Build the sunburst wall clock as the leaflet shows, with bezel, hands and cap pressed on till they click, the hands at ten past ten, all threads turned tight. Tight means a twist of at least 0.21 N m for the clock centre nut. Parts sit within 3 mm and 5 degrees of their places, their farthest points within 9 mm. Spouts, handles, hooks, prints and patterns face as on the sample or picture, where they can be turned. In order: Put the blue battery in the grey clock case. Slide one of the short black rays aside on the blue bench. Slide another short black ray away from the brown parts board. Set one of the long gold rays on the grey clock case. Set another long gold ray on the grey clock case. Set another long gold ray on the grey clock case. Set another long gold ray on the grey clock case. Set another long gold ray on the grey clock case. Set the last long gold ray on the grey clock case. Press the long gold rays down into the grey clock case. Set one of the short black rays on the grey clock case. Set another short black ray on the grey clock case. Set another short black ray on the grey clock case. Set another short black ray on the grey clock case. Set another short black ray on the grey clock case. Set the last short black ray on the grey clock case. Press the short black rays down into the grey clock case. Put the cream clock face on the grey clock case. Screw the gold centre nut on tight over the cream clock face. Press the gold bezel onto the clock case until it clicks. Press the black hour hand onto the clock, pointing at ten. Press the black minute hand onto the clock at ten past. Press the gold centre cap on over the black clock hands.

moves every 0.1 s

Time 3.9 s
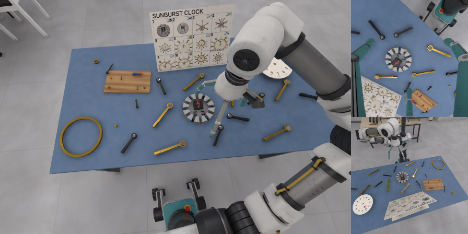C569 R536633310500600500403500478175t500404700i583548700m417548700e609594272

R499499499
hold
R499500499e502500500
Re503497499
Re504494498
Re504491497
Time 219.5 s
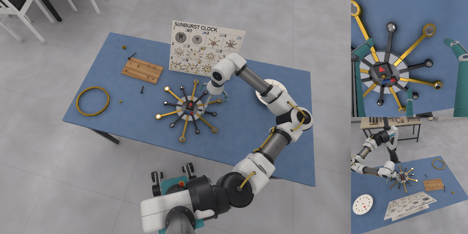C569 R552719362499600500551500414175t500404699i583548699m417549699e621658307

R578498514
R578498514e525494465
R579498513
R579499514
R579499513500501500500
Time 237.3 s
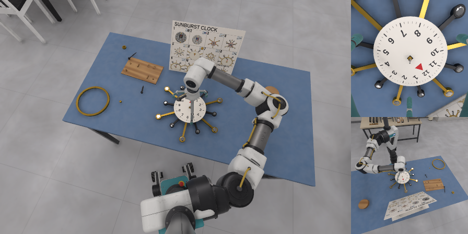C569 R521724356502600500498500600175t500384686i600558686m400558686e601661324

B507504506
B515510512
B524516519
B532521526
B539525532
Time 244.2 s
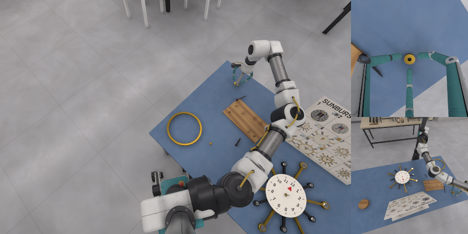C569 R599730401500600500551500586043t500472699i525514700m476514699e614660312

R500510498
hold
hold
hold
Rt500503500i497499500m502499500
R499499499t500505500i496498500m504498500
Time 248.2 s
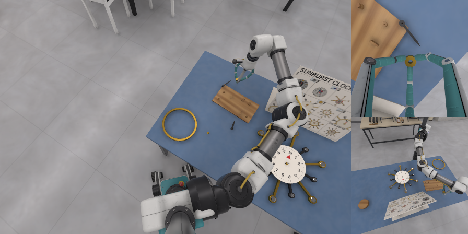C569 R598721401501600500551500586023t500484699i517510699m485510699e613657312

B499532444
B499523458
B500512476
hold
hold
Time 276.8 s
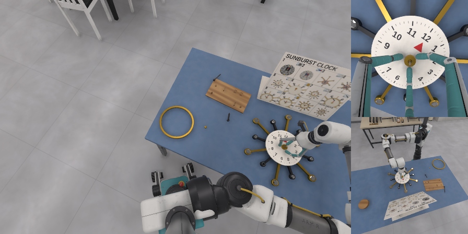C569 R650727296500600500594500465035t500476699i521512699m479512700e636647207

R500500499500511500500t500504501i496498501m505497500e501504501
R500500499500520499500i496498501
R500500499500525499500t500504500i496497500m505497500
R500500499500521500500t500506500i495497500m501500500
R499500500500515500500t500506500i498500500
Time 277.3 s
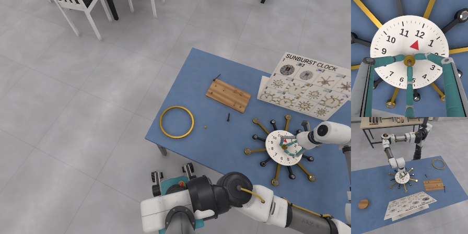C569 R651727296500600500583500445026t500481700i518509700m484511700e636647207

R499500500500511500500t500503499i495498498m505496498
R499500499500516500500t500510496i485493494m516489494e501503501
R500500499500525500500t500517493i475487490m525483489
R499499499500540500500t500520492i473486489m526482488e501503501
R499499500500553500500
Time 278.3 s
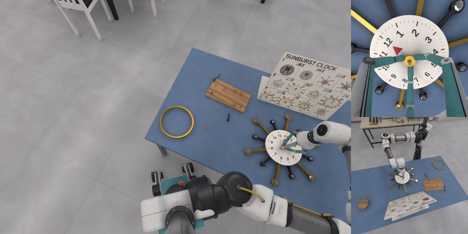C569 R651727296500600500468500405022t500483698i516508699m487511699e636646208

R500499499501565500500i473487489m523480489
R500499499501556500500
R500499499500546500500e501499503
R499499499500537500500
R499499500500533500500
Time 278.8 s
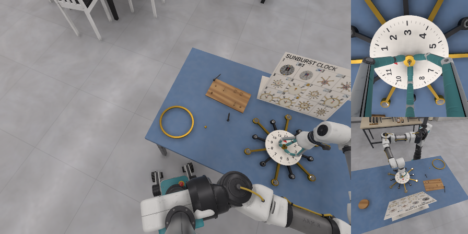C569 R651727296500600500414500450022t500482698i516508699m486510699e636645208

R499499499500531499500
R499499499500531499500i474488489m522480489e501500503
R500499499500530499500
R500499499500531500500
R500499499500531500500i472490489m521478489
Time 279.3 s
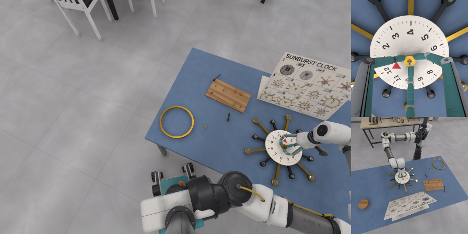C569 R651727296500600500400500491023t500482698i517506699m488512699e636644208

R499499499500530500500e501500502
R499499498500524500500i471492489m519475489
R499499498500518500500
R499499498500513500500
R499499498500512499500i470493489m517474489
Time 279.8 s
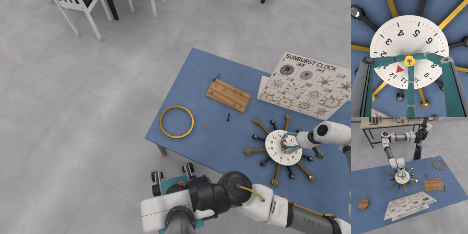C569 R651727296500600500402500519023t500482699i517506699m488512699e636643208

R499499499500497500500
R499499499500494500500i470495489m517472489
hold
hold
hold
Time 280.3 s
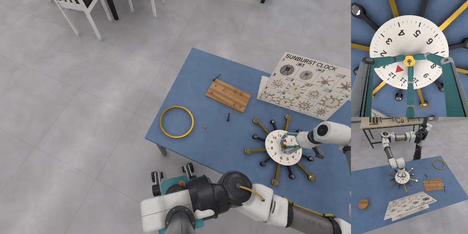C569 R651727296499600500401499516022t500482699i516507699m487511699e636643208

R499499499500505500500t500523492i467492488m520470487
R499499499500508500500t500525491i465490486m522469485
R499499499500508500500t500526490m523468484
Rm522467484
hold
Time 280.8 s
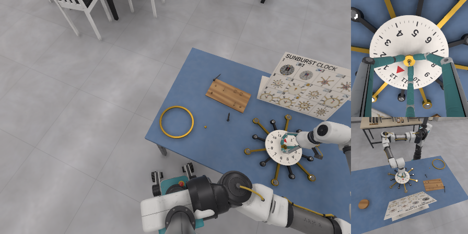C569 R650727296499600500403499522022t500482699i516507699m487511699e636642208

Ri465491486
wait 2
R499498499t500513496i482495494m514486494
R499497499t500501500i500499500m500500501
R499492499t500499500i501500500m499500500e501503501
R499487499t500498500i501501500m498500500e501502501
R498485500t500498499m498500499e501501502
R495488502t500497500i502502500m498501500e501499503
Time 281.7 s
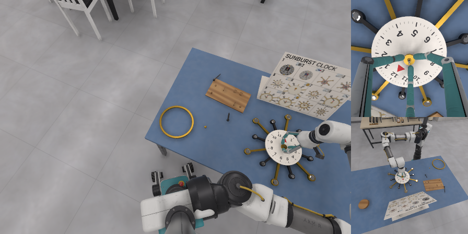C569 R650725296499600500403499523027t500479699i518507699m485512699e635643208

R485494507500499500500t500491500i508506500m490504500e503500508
R473497514500498500500t500486501i512509500m486506500e505501513
R456498523500496500500t500483501i515511500m483507500e508501520
R442498529500495500500t500482500i515510500m483508500e511503530
R431499533500493500500t500483500i515510500m484508500e513505538
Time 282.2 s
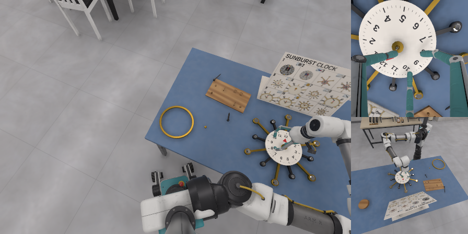C569 R638723302500600500402500520067t500458699i534520699m466520699e637642213

R426499534500493500500t500483500i515509500m484509500e514507545
R424499533500493500500t500483500i516509500m484509500e513507552
R422499531500493500500t500483500i516509500m484509500e512509557
R422499529500493500500t500483500i515509500m485508500e509511563
R422499527500493500500t500483500i515509500m485508500e506515568
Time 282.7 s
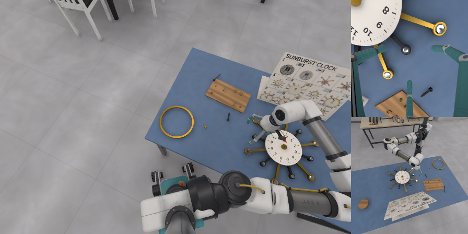C569 R607723316500600500401500510125t500430699i559534700m441534700e643645235

R421499526500493501500t500483500i515509500m485508500
R421499524500492501500t500483500i515509500m485509500
R420498522501492501500t500483499i515508500m485509500
R420499519501492500500t500484496i514508497m485508497
R419499518501493500500t500484492i514508493m486508493
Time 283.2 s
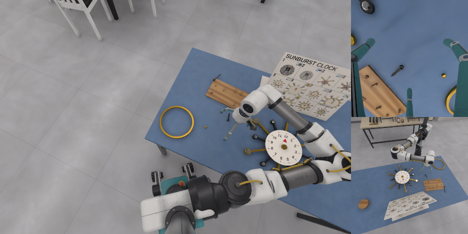C569 R578723325500600500400500500175t500404699i582547699m418547699e641653267

R419499516500493500500t500484489i514508489m486508489
R419499515500493500500t500482489i516509487m485509487e461519582
R418499513500493501500t500486492i513508490m487508490
R417499511500493501500t500493496
R417499509500493500500t500498499
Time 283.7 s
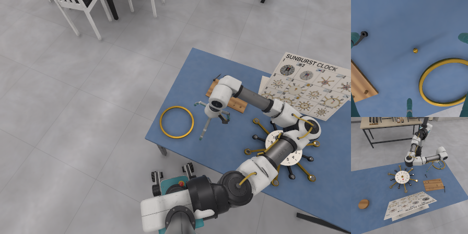C569 R542723332500600500401500489175t500378684i604561684m396560684e624662303

R417499508500493500500
R418499506501493500500e433508557
R423500504501493501500
R431501502501494501500
R448506500500495501500
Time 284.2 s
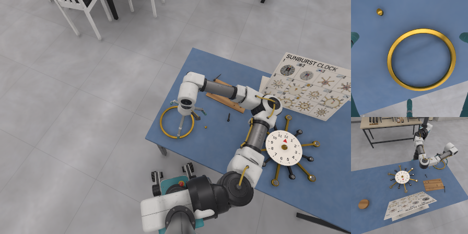C569 R510724335501600500402501479175t500378684i605561683m395561683e596665327

R464508499
R481507499
R492504499
hold
hold
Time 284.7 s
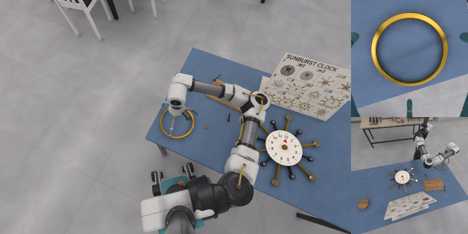C569 R501726335500600500403500477175t500378684i605561683m395561683e588667331

hold
hold
hold
R500499498
hold
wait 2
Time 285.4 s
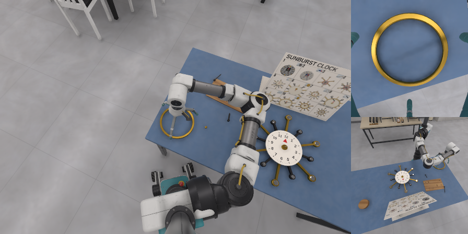C569 R501727335500600500403500477175t500378684i605561683m395561683e588667330

R500506498
R501513497t500504502i495497503m505497503
R501520497t500501500i499499500m501499500
R500521497t500504502i495496503m505497503
R500519498t500499499i502501498m498501498
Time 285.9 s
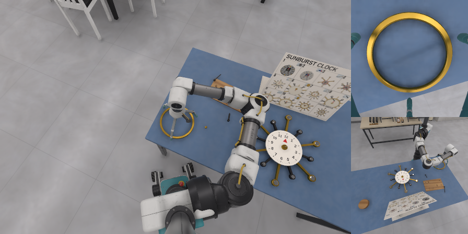C569 R501733335500600500403500477175t500381685i602558685m398559685e589670330

R499514499
R500508499i503502498
hold
hold
hold
R499499499t500503501i497498502m503498502
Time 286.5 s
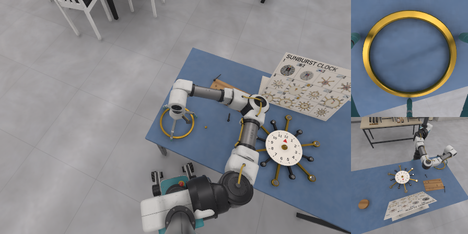C569 R501736335500600500403500477175t500380684i604560684m397560684e589672329

Rt500509506i492496507m508495507
Rt500505504i495497504m505497504
Rt500506503i493496504m508496505
Rt500512505i485491507m515491508
Rt500518507i479488509m522487510
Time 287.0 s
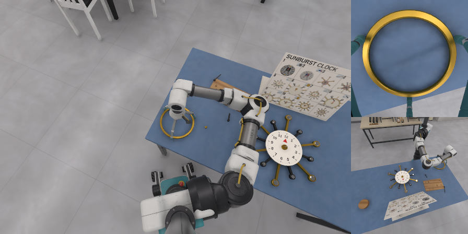C569 R501736335500600500403500477175t500389689i596555689m404555690e589672329

Rt500516506
Rm520489508
R499500499500499499500
Rt500514505
Ri481488508
R500500499500500500500
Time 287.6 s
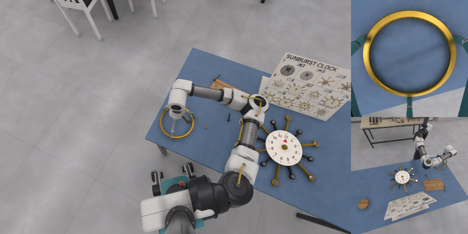C569 R501736335500600500403500476175t500391690i595555690m405555690e589672330

hold
hold
R499494499
R500485498
R506471497
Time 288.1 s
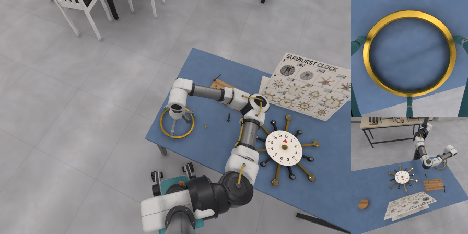C569 R501734334500600500403500476175t500390690i595555690m405555690e589671329

R516459494
R533455490
R549459485
R564471482e563482461
R574484479e570485448
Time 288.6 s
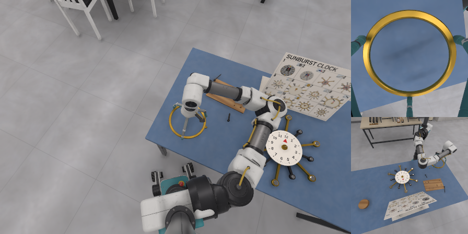C569 R519719330500600500403500476175t500390690i595555690m405555690e602664323

R579493477
R580497476
R580498476i480489508
R580498476
R580498477
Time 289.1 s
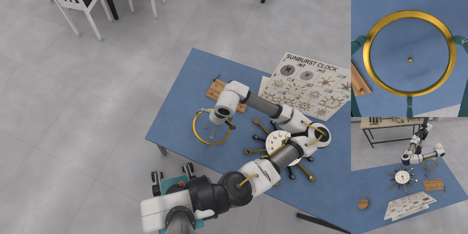C569 R549718322499600500403500476175t500390690i595555690m405555690e631658292

R581498477
R580498477
R580498477500501499500e520476393
R580498476e509480398
R581498477e500484406
